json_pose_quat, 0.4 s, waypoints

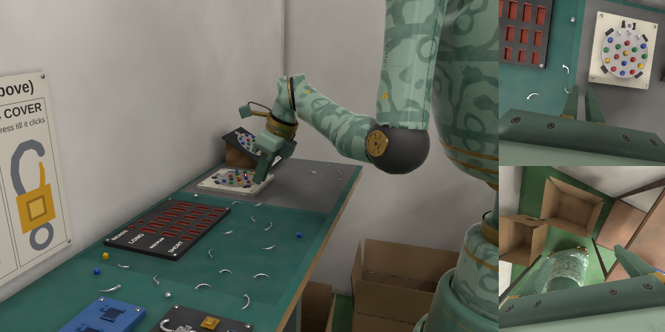R 479 -267 153, 0 0 -100, 0 -100 0, 110. L 312 412 60, 25 28 -93, 76 -65 1, 13. Base. Camera -585 639 392, 93 -21 -31, -22 -97 -1
{"right": {"position": [0.479, -0.267, 0.153], "rotation": [0.000, -1.000, 0.000, 0.001], "gripper": 0.110}, "left": {"position": [0.312, 0.412, 0.060], "rotation": [0.079, -0.890, -0.413, -0.175], "gripper": 0.013}, "base": [0.000, 0.000, 0.000]}

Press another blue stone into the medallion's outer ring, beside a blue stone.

{"right": {"rotation": [0.000, -1.000, 0.000, 0.000]}, "left": {"position": [0.148, 0.389, 0.050], "rotation": [0.074, -0.905, -0.378, -0.178]}}
